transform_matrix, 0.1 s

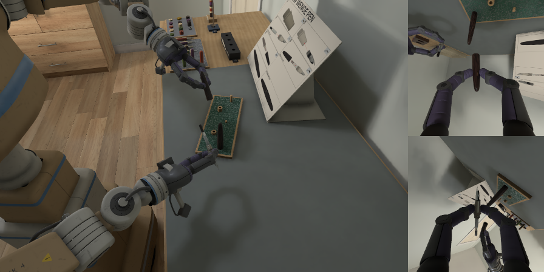R 579 -29 113, 67 72 -20, -64 42 -64, 7, tips 0 -9 145, 0 14 146. L 556 145 192, 72 -50 -48, 46 86 -21, 9, tips 0 13 145, 0 -12 146. Base. Camera 601 -396 560, -7 69 -72, 100 5 -5
right matrix: 0.375 -0.644 0.666 0.579 -0.555 0.420 0.718 -0.029 -0.742 -0.639 -0.201 0.113; gripper: 0.007; thumb: 0.000 -0.009 0.145; index: 0.000 0.014 0.146
left matrix: -0.522 0.456 0.721 0.556 0.069 0.865 -0.497 0.145 -0.850 -0.210 -0.483 0.192; gripper: 0.009; thumb: 0.000 0.013 0.145; index: 0.000 -0.012 0.146
base: 0.000 0.000 0.000

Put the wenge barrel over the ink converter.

right matrix: 0.374 -0.644 0.667 0.579 -0.555 0.420 0.718 -0.029 -0.743 -0.639 -0.200 0.113; gripper: 0.000; thumb: 0.000 0.010 0.135; index: 0.000 -0.017 0.128
left matrix: -0.427 0.552 0.716 0.535 0.028 0.800 -0.600 0.106 -0.904 -0.236 -0.357 0.211; gripper: 0.000; thumb: 0.000 0.002 0.140; index: 0.000 0.006 0.138
